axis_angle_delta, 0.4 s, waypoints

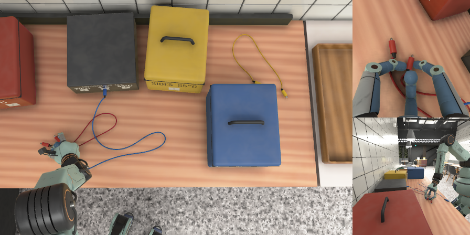R 352 414 6, 29 66 -69, 91 -41 -1, 20, tips 0 -20 136, 11 6 147, 18 -11 95. Base. Camera 414 -34 1192, 17 6 -98, 41 -91 2

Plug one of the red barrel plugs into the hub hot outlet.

position: 0.0 0.0 -0.1; gripper: 0.3; thumb: 0.0 -0.4 -0.2; index: -1.1 -0.7 -0.5; middle: 0.0 0.0 0.1
base: 0.0 0.0 0.0
